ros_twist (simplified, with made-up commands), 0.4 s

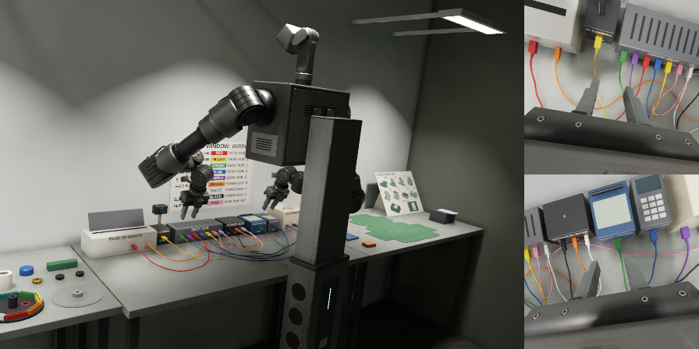R 391 -284 925, 49 -7 -87, -15 -99 -1, 40. L 455 145 923, 41 -7 -91, -15 -99 0, 40. Base. Camera -934 1260 1436, 66 -73 -17, -73 -68 10

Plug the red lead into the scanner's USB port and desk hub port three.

right_twist: {linear: {x: -0.034, y: -0.094, z: -0.011}, angular: {x: 0.01, y: 0.15, z: -0.01}}
right_gripper: {position: 0.040}
left_twist: {linear: {x: -0.020, y: -0.054, z: -0.007}, angular: {x: 0.00, y: -0.03, z: 0.01}}
left_gripper: {position: 0.040}
cmd_vel: {linear: {x: 0.000, y: 0.000}, angular: {z: 0.000}}
